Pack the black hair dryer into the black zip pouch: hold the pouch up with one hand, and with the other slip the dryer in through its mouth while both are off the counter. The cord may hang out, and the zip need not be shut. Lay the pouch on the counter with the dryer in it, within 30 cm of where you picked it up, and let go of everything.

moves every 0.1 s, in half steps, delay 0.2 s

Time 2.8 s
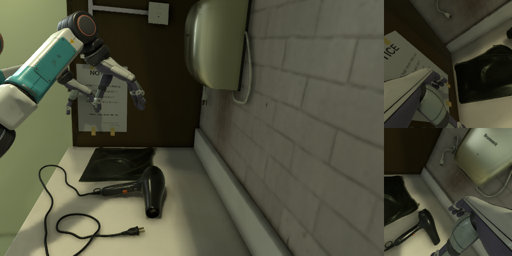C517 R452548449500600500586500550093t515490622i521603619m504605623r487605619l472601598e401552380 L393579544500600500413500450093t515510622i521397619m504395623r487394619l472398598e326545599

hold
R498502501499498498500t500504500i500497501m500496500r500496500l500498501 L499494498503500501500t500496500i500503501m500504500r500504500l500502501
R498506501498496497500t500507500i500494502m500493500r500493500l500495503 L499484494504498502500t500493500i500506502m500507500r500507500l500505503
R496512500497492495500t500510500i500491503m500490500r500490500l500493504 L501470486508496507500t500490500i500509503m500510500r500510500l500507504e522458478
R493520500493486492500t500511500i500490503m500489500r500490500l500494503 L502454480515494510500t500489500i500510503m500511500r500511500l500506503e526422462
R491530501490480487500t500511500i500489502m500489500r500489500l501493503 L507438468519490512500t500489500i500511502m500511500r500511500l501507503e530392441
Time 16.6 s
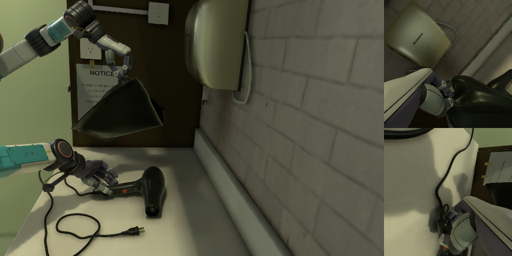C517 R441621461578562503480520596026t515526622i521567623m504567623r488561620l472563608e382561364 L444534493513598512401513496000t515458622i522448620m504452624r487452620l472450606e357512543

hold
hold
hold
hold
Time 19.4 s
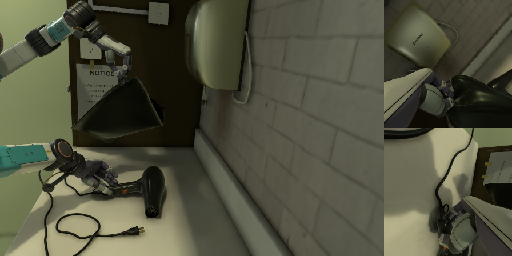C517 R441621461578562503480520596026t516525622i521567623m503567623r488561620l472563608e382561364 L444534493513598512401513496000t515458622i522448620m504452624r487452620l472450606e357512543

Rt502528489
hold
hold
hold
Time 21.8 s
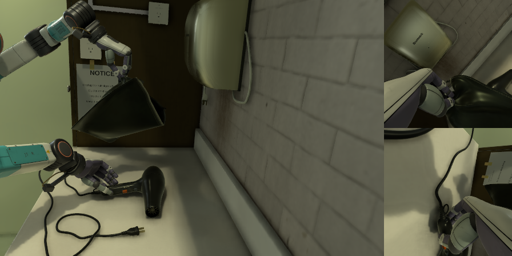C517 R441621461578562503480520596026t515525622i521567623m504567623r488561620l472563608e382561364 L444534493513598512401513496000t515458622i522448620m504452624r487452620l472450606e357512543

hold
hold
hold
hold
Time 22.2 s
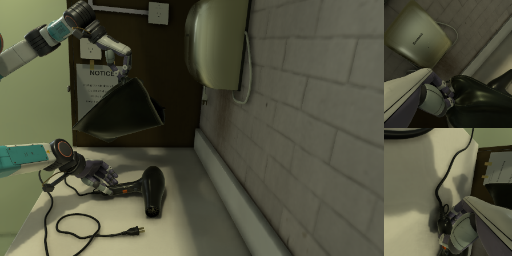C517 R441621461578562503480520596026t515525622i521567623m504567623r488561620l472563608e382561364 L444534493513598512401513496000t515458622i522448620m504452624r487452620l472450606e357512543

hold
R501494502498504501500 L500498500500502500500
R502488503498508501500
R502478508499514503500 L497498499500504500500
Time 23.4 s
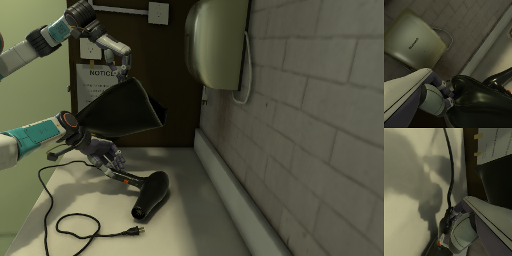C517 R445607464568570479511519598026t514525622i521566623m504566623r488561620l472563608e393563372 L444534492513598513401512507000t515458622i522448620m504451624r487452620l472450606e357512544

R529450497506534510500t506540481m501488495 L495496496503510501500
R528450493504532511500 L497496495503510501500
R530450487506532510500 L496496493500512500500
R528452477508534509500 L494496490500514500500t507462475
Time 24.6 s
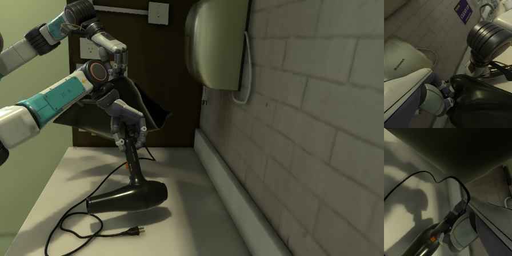C517 R461576445520591463571513570025t516525623i520566623m504564622r488561620l472563608e399557377 L442532482516598507410512541000t515458622i522448620m503451624r487452620l472450606e356511545

R520452431518528511500t503539481i500476492m501489496 L493498472496524498500e502502496
R518452432521524508500 L495498471497524499500e505506493
R517452434523522507500 L492496470497524499500e508506490
R514452436526520505500 L490496471496524500500e506506494
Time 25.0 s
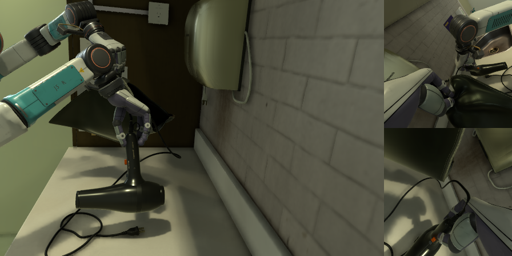C517 R465566429505596473584510554025t516526622i521566623m504564622r488561620l472563608e395556374 L440532475518598502419514557000t514458622i522448620m503451624r487452620l472450606e356511544

R512454437528518504500 L489496474495526499500e507508496
R512452437530516503500 L487498478493526500500e505510501
R510454438530516503500 L485498479494524501500e504508500
R510454441530514503500 L484498481494524501500e503504498
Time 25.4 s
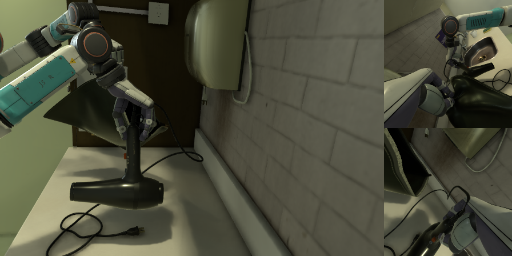C517 R468557415497600494591505541024t514526622i523566623m504565623r488561620l472563608e392555371 L439532469518598495432516572000t514458622i522448620m503451624r487452620l472450606e358513543

R510456441528514504500 L482498481493524500500e503504501
R510456441530516503500 L481498483493524500500e506512503
R511456440531516505500 L482498485492524502500e510516501
R512454437531516505500t507538481 L483498482492524502500e509510495
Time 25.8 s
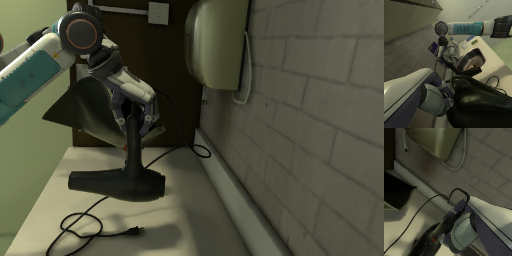C517 R471547402495598518595499531024t514526622i523565623m504565623r488561620l472563608e391554371 L435532463516598487447520582000t514458622i522449620m503451624r487452620l472450606e359514542

R511456440530516503500 L482498481494524501500
R509458444530518503500 L483500482494522501500
R508460451528520504500 L483498482493522500500e512516493
R507466461522524506500 L481498483493524500500e508510490
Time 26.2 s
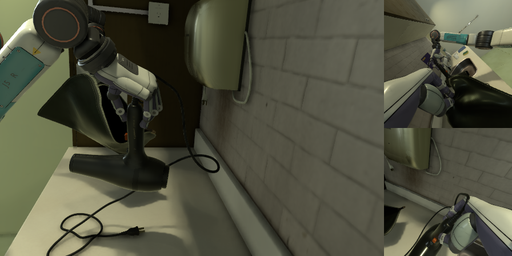C517 R474538389496591542598496518024t514526622i523565623m504565622r488561620l472563608e394551373 L431531459512597479462524590000t514458622i522449620m503450624r487452620l472450606e361517542

R503470470516526504500 L482498485494524501500e508510486
R503474482512530505500 L485498486494520501500
R504480491508534507500 L488498488494516501500
R503482498506534506500 L490500492496510500500
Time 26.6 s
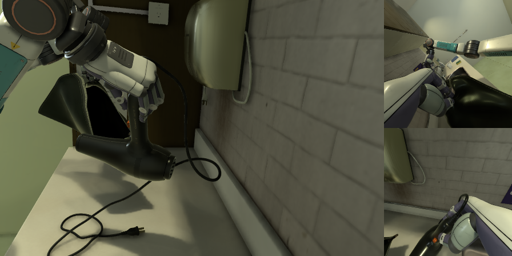C517 R476530380502581558600498500024t514526622i523565623m504565622r488561620l472563608e395547376 L428531455507596473479528594000t514458622i522449620m503450624r487452620l472450606e363520540

R502484499505532504500 L495498496497506499500
R499484498506532506500t508539481m501488495
R502484499506534506500
R503484501503530505500 Lm502515491
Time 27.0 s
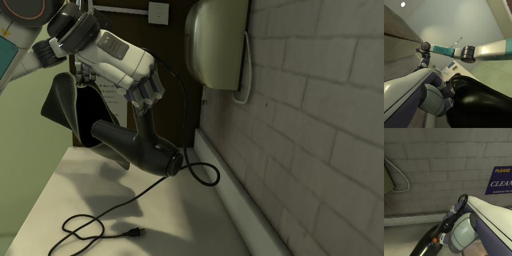C517 R478527379513579560597503475024t514526622i523565623m504565622r488561620l472563608e394548374 L426531453505595469487532594000t514458622i522449620m503450624r487452620l472450606e365523538

R500486500503522505500
R498490501504514502500
R498492501504510502500t504543478i497473492m500486496r500496500l500496500
hold
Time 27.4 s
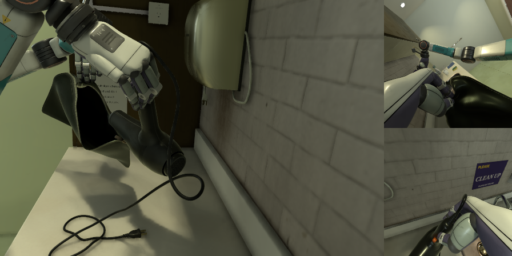C517 R479524379523579557589508454024t516525623i523566623m504564622r488561620l472563608e394548374 L426531453504595469487532594000t514458622i522449620m504450624r487452620l472450606e365523538

Rt505544477i497473491m501485495r500496500l500495500
Rt506546476i497473490m501485495r500496500l501496500
hold
hold
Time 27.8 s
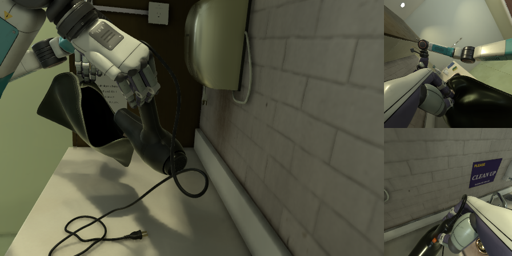C517 R479524379524578557586509450024t515524623i523564623m503563623r488557620l472559608e394548374 L426531453504595469487532594000t514458622i522449620m504450624r487452620l472450606e365523538

hold
L496498500
hold
R497496499 L497496502
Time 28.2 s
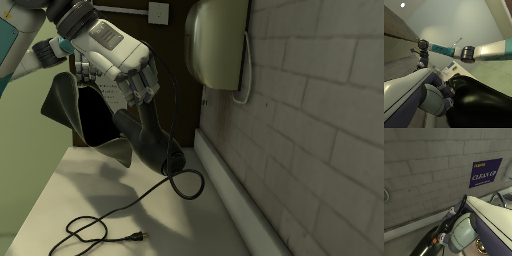C517 R479524379524578557586509450023t515524623i525562623m502563623r488554620l473556607e394548374 L426531453504595469487532594000t514458622i522449620m504450624r487452620l472450606e365523538

hold
hold
hold
hold
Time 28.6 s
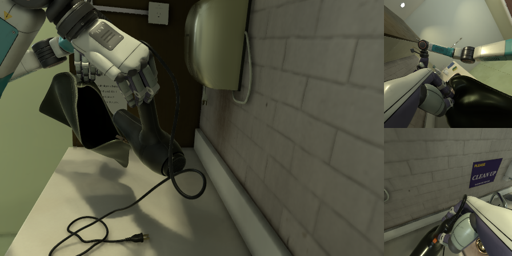C517 R479524379524578557586509451023t514524623i525562623m502563623r488554620l473556607e394548374 L426531453504595469487531594000t514458622i522449620m504450624r487452620l472450606e365523538

hold
hold
hold
hold
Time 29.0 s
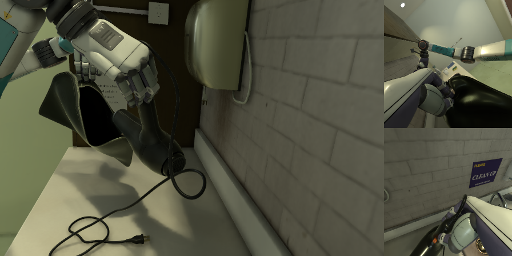C517 R479524379524578557586509451023t514524623i525562623m502563623r488554620l473556607e394548374 L426531453504595469487532594000t514458622i522449620m504450624r487452620l472450606e365523538

hold
hold
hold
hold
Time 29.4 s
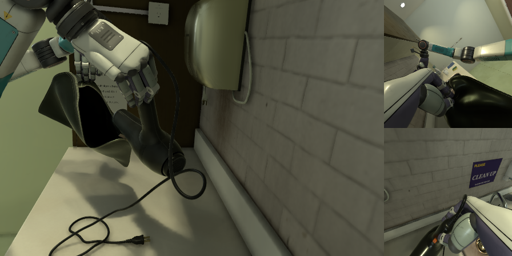C517 R479524379524578557586509451023t514524623i525562623m502563623r488554620l473556607e394548374 L426531453504595469487532594000t514458622i522449620m504450624r487452620l472450606e365523538

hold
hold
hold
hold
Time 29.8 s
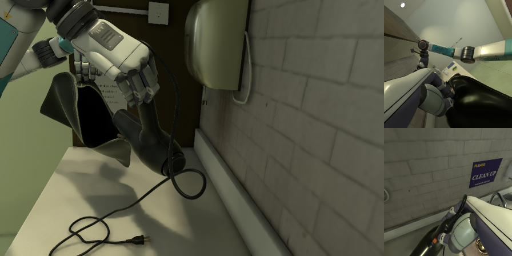C517 R479524379524578557586509451023t514524623i525562623m502563623r488554620l473556607e394548374 L426531453504595469487532594000t514458622i522449620m504450624r487452620l472450606e365523538

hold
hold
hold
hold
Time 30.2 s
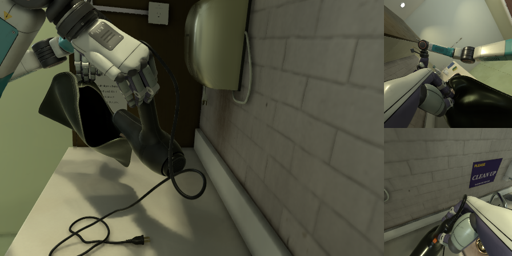C517 R479524379524578557586509451023t514524623i525562623m502563623r488554620l473556607e394548374 L426531453504595469487532594000t514458622i522449620m504450624r487452620l472450606e365523538

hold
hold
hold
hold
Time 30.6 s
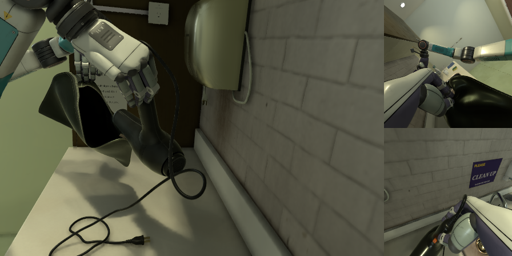C517 R479524379524578557586509451023t514524623i525562623m502563623r488554620l473556607e394548374 L426531453504595469487532594000t514458622i522449620m504450624r487452620l472450606e365523538

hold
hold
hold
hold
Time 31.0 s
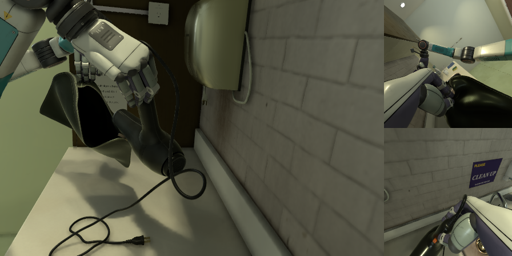C517 R479524379524578557586509451023t514524623i525562623m502563623r488554620l473556607e394548374 L426531453504595469487532594000t514458622i522449620m504450624r487452620l472450606e365523538

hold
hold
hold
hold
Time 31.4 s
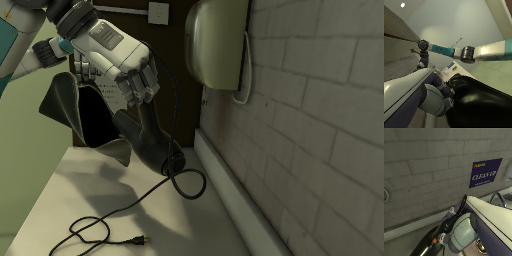C517 R479524379524578557586509451023t514524623i525562623m502563623r488554620l473556607e394548374 L426531453504595469487532594000t514458622i522449620m504450624r487452620l472450606e365523538

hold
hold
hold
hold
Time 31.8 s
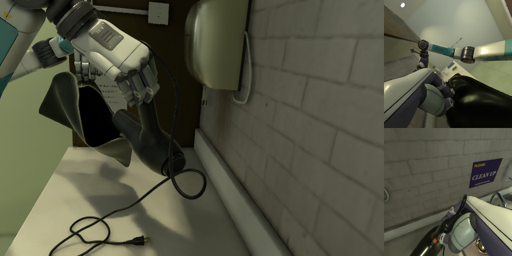C517 R479524379524578557586509451023t514524623i525562623m502563623r488554620l473556607e394548374 L426531453504595469487532594000t514458622i522449620m504450624r487452620l472450606e365523538

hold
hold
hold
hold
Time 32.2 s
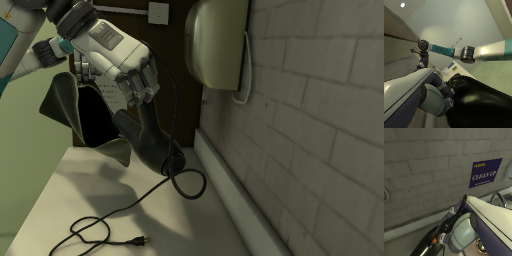C517 R479524379524578557586509451023t514524623i525562623m502563623r488554620l473556607e394548374 L426531453504595469487532594000t514458622i522449620m504450624r487452620l472450606e365523538

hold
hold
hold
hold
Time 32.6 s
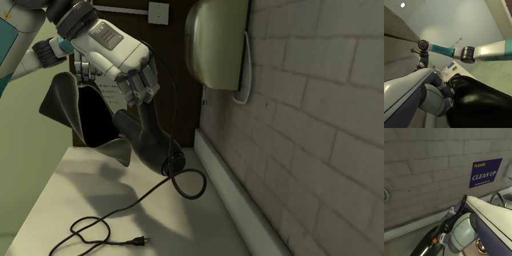C517 R479524379524578557586509451023t514524623i525562623m502563623r488554620l473556607e394548374 L426531453504595469487532594000t514458622i522449620m504450624r487452620l472450606e365523538

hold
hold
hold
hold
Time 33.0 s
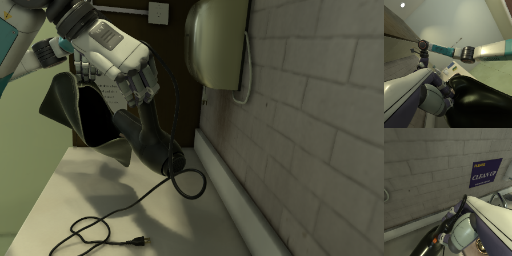C517 R479524379524578557586509451023t514524623i525562623m502563623r488554620l473556607e394548374 L426531453504595469487532594000t514458622i522449620m504450624r487452620l472450606e365523538

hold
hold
R493496504499500498500
R486494508496502498500
R479492515493502500500
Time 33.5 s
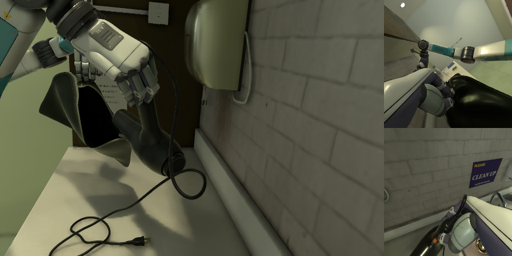C517 R479524379524578557586509451023t514524623i525562623m502563623r488554620l473556607e394548374 L426531453504595469487532594000t514458622i522449620m504450624r487452620l472450606e365523538

R469492523488502500500
R457492530483504498500
R451490535480504498500
R449490539483504498500
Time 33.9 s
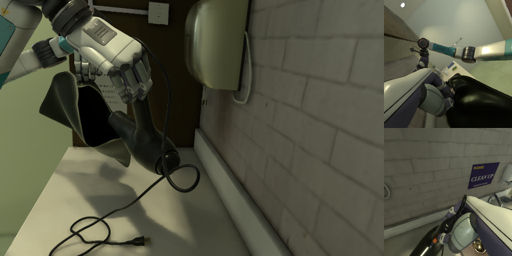C517 R475523382526582551586505449023t514524623i525562623m502563623r488554620l473556607e392550372 L426531453504595469487532594000t514458622i522449620m504450624r487452620l472450606e365523538

R451490543486504496500
R453492546489502497500
R452494549492502498500
R453496551495500499500
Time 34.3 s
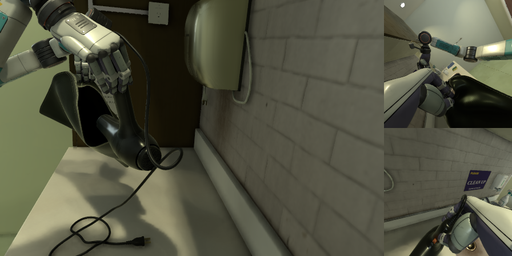C517 R464523390529588538584496445023t514524623i525562623m502563623r488554620l473556607e389552369 L426531453504595469487531594000t514458622i522449620m504450624r487452620l472450606e365523538

R456496551
R456496551
R456496551e500492504
R465496543503500501500e497488502
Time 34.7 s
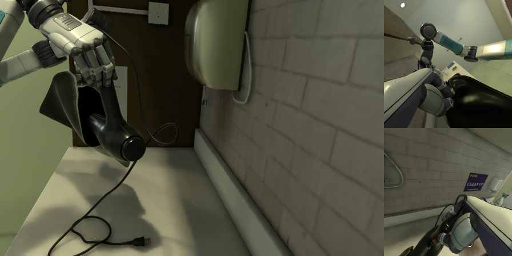C517 R454522401531589533583492445023t514524623i525562623m502563623r488554620l473556607e388552369 L426531453504595469487531594000t514458622i522449620m504450624r487452620l472450606e365523538

R474496531e493486500
R477498525504498502500e492490498
R476500526506498503500e491488496
R469502534507498505500e492488498
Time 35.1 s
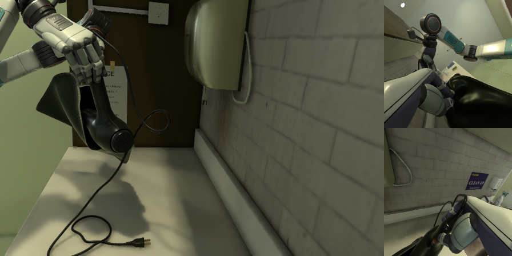C517 R447523411530589534583492445023t514524623i525562623m502563623r488554620l473556607e388550369 L426531453504595469487532594000t514458622i522449620m504450624r487452620l472450606e365522538

R464506542508498507500e491490496
R466514541511498507500e494496497
R469520539511496507500
R472528535513496511500
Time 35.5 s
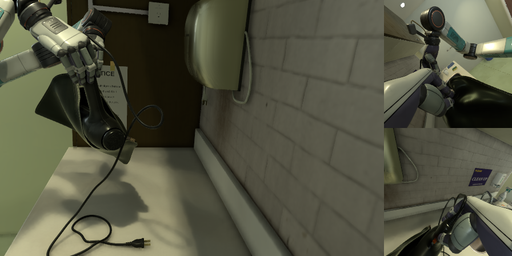C517 R441525419526589538584499446023t514524623i525562623m502563623r488554620l473556607e386548368 L426531453504595469487531594000t514458622i522449620m504450624r487452620l472450606e365523538

R474532531516496512500 L497500499
R478536526516496512500
R483538522516496512500
R483542519516494512500
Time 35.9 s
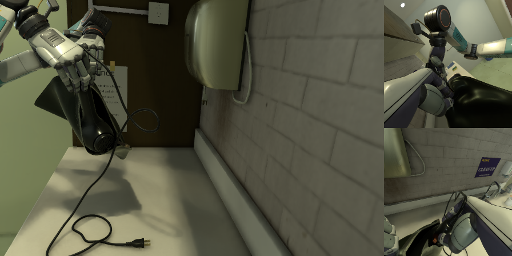C517 R434531428518586547585510449023t514524623i525562623m502563623r488554620l473556607e386550367 L426531453504595469487532594000t514458622i522449620m504450624r487452620l472450606e365523538

R485544518516494512500
R486542515513496511500e484530488 Le498500501
R486540513512498509500
R488542512511498510500
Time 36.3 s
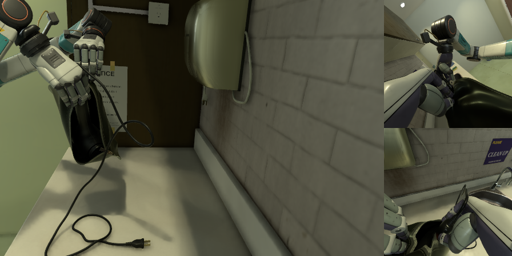C517 R431541433509581557586523454023t514524623i525562623m502563623r488554620l473556607e384557365 L426531453504595469487531594000t514458622i522449620m504450624r487452620l472450606e365523538

R490538511510496508500
R490536511507498505500t507547476m502484494l500499500
R488534512506498503500
R486530515
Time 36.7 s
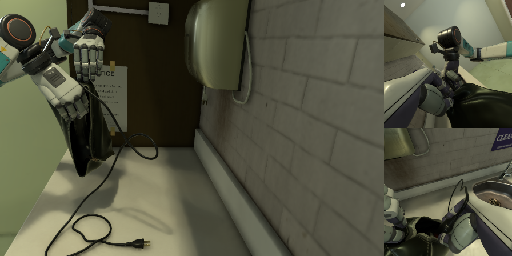C517 R428551436503577563585532457023t514525623i525562623m502563623r488554620l473556607e380563363 L426531453504595469487531594000t514458622i522449620m504450624r487452620l472450606e365523538

R486526515504500502500
R486522513
R490518511
R492512507
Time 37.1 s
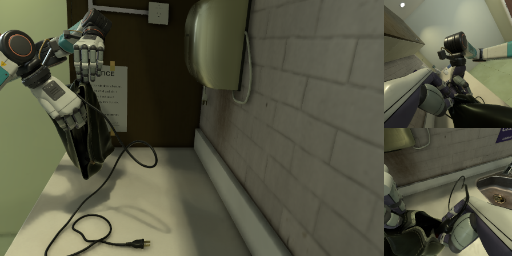C517 R426558439501575566584535459023t513525623i525562623m502563624r488554620l473555607e377567362 L426532453504595469487531594000t514457622i522449620m504450624r487452620l472450606e365523538

R496508505
hold
R498502501
hold
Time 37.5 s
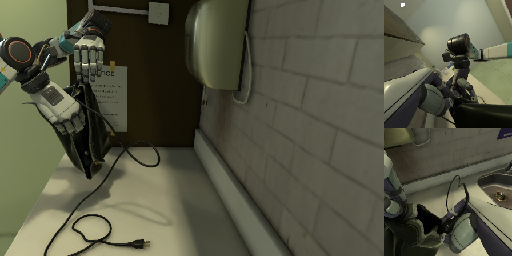C517 R424561441501575566584535459023t512525623i525562623m502564624r488554620l473555607e376569361 L426532453504595469487531594000t514457622i522449620m504450624r487452620l472450606e365523538

hold
hold
hold
hold
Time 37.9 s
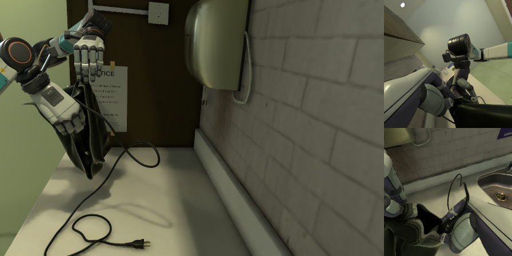C517 R424561441501575566584535459023t512525623i525562623m502564624r488554620l473555607e376569361 L426532453504595469487532594000t514457622i522449620m504450624r487452620l472450606e365523538

hold
hold
hold
hold
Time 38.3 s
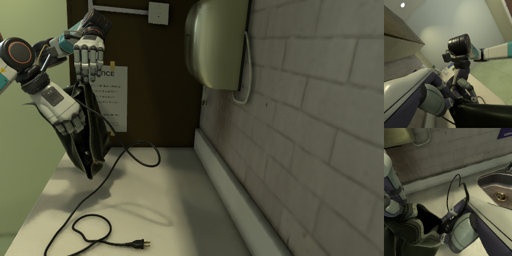C517 R424561441501575567584535459023t512525623i525562623m502564624r488554620l473555607e376569361 L426532453504595469487532594000t514457622i522449620m504450624r487452620l472450606e365523538

hold
hold
hold
hold
hold
